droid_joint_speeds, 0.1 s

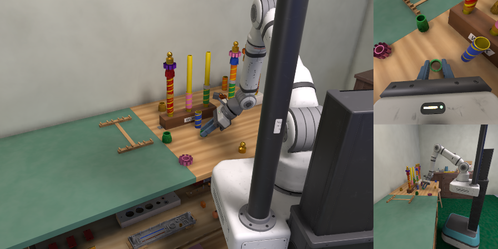R joints -1 52 115 88 44 18, 545 160 813, 13 70 -70, 98 -18 0, 30. Torso joints 531. Base. Camera -639 410 1547, 85 -13 -50, -14 -99 1

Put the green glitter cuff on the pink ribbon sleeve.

[-0.01, -0.50, 0.07, -0.25, -0.04, 0.66, 0.78, 0.000, 0.000, 0.000, 0.00]
